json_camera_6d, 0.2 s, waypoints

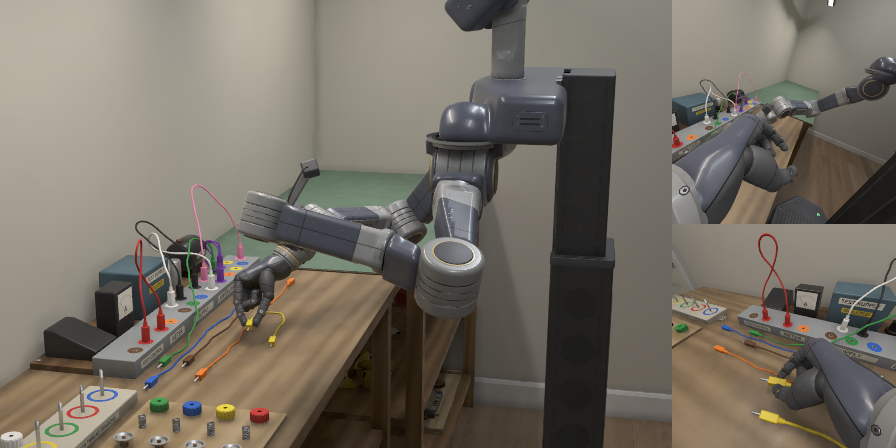R -164 182 1936, -6 92 -39, -99 -2 11, 1, tips 16 35 124, 17 57 126, 7 45 63, -10 43 56, -22 42 51. L -8 25 1750, 70 44 57, 44 37 -82, 14, tips 15 -26 124, 15 -67 125, 7 -44 74, -10 -40 66, -21 -39 59. Base. Camera 681, 0 -97 -24
{"right": {"position": [-0.164, 0.182, 1.936], "rotation": [-0.088, -0.395, -0.915, -0.994, -0.023, 0.105], "gripper": 0.001, "thumb": [0.016, 0.035, 0.124], "index": [0.017, 0.057, 0.126], "middle": [0.007, 0.045, 0.063], "ring": [-0.010, 0.043, 0.056], "little": [-0.022, 0.042, 0.051]}, "left": {"position": [-0.008, 0.025, 1.750], "rotation": [0.572, -0.817, -0.069, 0.435, 0.374, -0.819], "gripper": 0.014, "thumb": [0.015, -0.026, 0.124], "index": [0.015, -0.067, 0.125], "middle": [0.007, -0.044, 0.074], "ring": [-0.010, -0.040, 0.066], "little": [-0.021, -0.039, 0.059]}, "base": [0.000, 0.000, 0.000]}

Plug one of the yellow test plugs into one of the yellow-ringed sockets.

{"right": {"position": [-0.161, 0.134, 1.931], "rotation": [0.010, -0.270, -0.963, -1.000, 0.010, -0.013], "gripper": 0.001, "thumb": [0.018, 0.050, 0.119], "index": [0.019, 0.042, 0.120], "middle": [0.007, 0.045, 0.062], "ring": [-0.010, 0.043, 0.056], "little": [-0.022, 0.042, 0.050]}, "left": {"position": [-0.009, 0.025, 1.750], "rotation": [0.572, -0.818, -0.068, 0.435, 0.373, -0.820], "gripper": 0.013, "thumb": [0.016, -0.027, 0.124], "index": [0.015, -0.067, 0.125], "middle": [0.007, -0.044, 0.073], "ring": [-0.010, -0.040, 0.066], "little": [-0.021, -0.039, 0.059]}, "base": [0.000, 0.000, 0.000]}
